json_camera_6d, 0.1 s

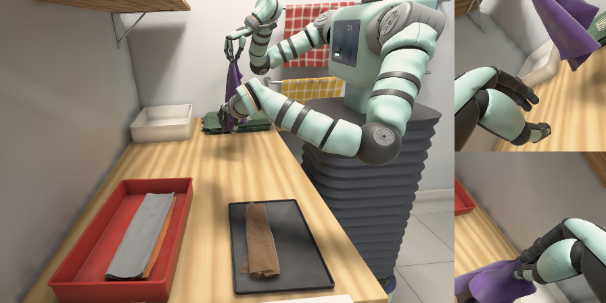R 19 -321 915, -16 90 41, -96 -5 -26, 0, tips 13 30 106, 19 42 106, 3 42 106. L 6 -75 819, -8 69 72, 55 63 -55, 27, tips 12 -19 104, 18 -59 105, 3 -60 105. Base. Camera 1258, -5 -90 -43
{"right": {"position": [0.019, -0.321, 0.915], "rotation": [0.210, 0.442, -0.872, -0.964, -0.053, -0.259], "gripper": 0.000, "thumb": [0.013, 0.030, 0.106], "index": [0.019, 0.042, 0.106], "middle": [0.003, 0.042, 0.106]}, "left": {"position": [0.006, -0.075, 0.819], "rotation": [0.832, -0.353, 0.428, 0.549, 0.630, -0.549], "gripper": 0.027, "thumb": [0.012, -0.019, 0.104], "index": [0.018, -0.059, 0.105], "middle": [0.003, -0.060, 0.105]}, "base": [0.000, 0.000, 0.000]}

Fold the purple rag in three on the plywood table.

{"right": {"position": [0.019, -0.321, 0.915], "rotation": [0.210, 0.442, -0.872, -0.964, -0.053, -0.259], "gripper": 0.000, "thumb": [0.015, 0.053, 0.097], "index": [0.016, 0.028, 0.100], "middle": [0.004, 0.035, 0.102]}, "left": {"position": [0.006, -0.075, 0.819], "rotation": [0.832, -0.353, 0.428, 0.549, 0.630, -0.549], "gripper": 0.028, "thumb": [0.012, -0.019, 0.104], "index": [0.018, -0.059, 0.105], "middle": [0.003, -0.060, 0.105]}, "base": [0.000, 0.000, 0.000]}
